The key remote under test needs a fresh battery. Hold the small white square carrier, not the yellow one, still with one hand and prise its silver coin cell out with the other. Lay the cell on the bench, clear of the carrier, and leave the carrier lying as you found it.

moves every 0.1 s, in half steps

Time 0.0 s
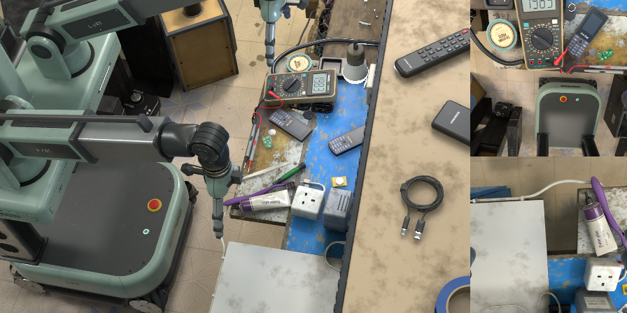C557 R453859453500600500522500598126t500425646i512574647m488574647e431806461 L484841554500600500478500403126t500575645i512426647m488426647e461790559

R500498500 L500498500
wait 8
R501498502 Lt500499500i500501500m500501500
R510500510504506495500 L500500500t500488500i500512500m500512500
R523504522508512489500 L502502499i500512500m500512500
R536506533512518484500 L504506498499502498500t500489500i500511500m500511500
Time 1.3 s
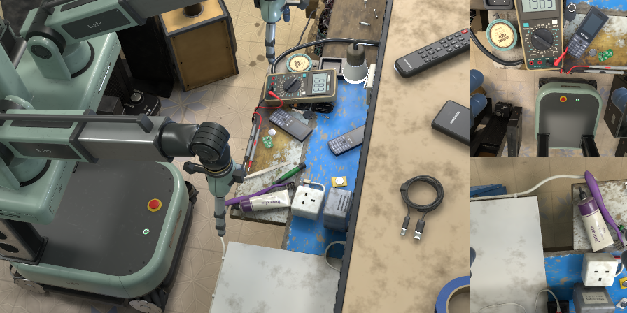C557 R455859455503600503526497596126t500425646i512574647m488574647e431806461 L484841554500600500478500403110t500564646i512437647m488437647e462790559

R543508543515522481500 L507510496t500493499i500511499m500511499
R549506549515526478500 L509514495501504497500t500494500i500511500m500511500
R550506550515526478500 L510516493500504496500t500494500i500511500m500511500
R551504552517526477500 L511518492500506496500t500494500i500512498m500512498
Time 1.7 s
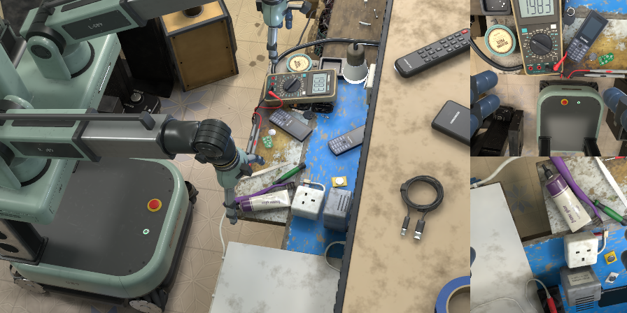C557 R463860463516598510538485591126t500425646i512574647m488574647e431808464 L485844553502600500476500403090t500557646i512450647m488450647e462792559

R551502552517526477500 L513520491500506496500t500493500i500512495m500512495
R551502552517526477500 L515524490500508496500t500492500i500512490m500512490
R550500550517526477500 L517528489499508494500t500491500i500513486m500513486
R552502549517526477500 L518530488499508494500t500491496i500511489m500511489
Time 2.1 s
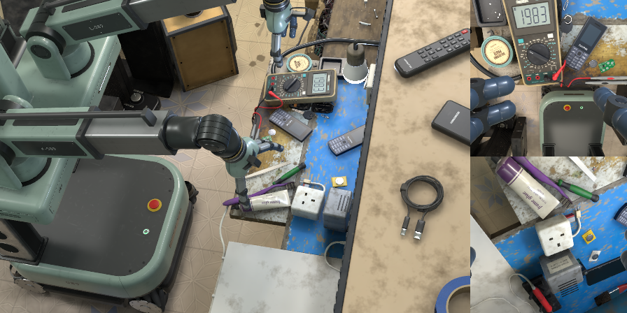C557 R472861471530594516549471582126t500425646i512574647m488574647e431811468 L488848551505600499471501404063t500547646i512467634m488467634e463796557

R552502547517526477500 L517532486499508494500t500491493i500510494m500510494
R555502548517526477500 L518532483499508494500t500491489i500510498m500510498
R558502544517526477500 L518532483498508492500t500488487i500506499m500506499
R558502541517526477500 L520532482500508491500t500489490i500506499m500506499
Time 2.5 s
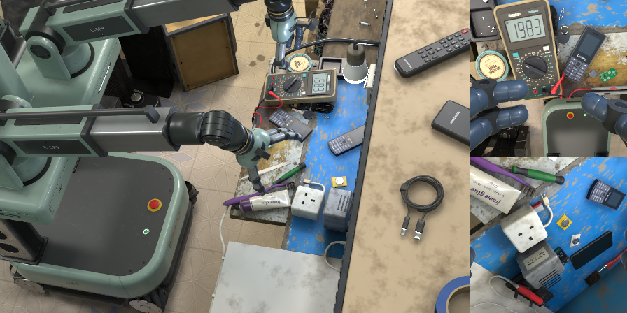C557 R482861479544588519556457571126t500425646i512574647m488574647e432814473 L492854549508600498467501406039t500533633i512477631m488477631e464801556

R561504538517528477500 L520532482500510491500t500492495i500505500m500505500
R564506534516528475500 L519532481499510494500t500494499
R563508529516526475500 L517532482499510494500t500495500
R565510524516526475500 L517532482499508494500t500496500i500500499m500500499
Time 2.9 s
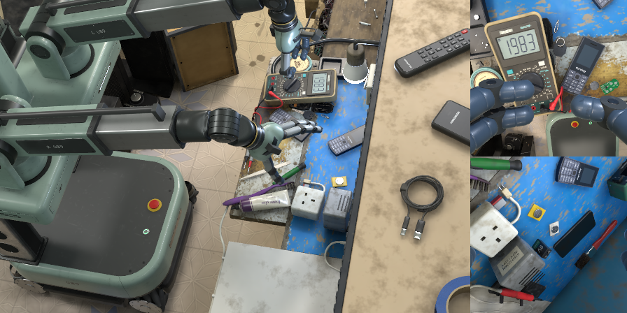C557 R493863485558579519559443557126t500425646i512574647m488574647e433819478 L495859546512599498462502408027t500525630i512481631m488481631e464806553

R566512521517526477500 L517532482499508494500t500494498i500503498m500503498
R568514516517526477500 L519532481499508494500t500495500i500501500m500501500
R570516512517526477500 L519532481501508493500t500496498i500503499m500503499
R570518508517526477500 L519530481500508491500t500493497i500507498m500507498
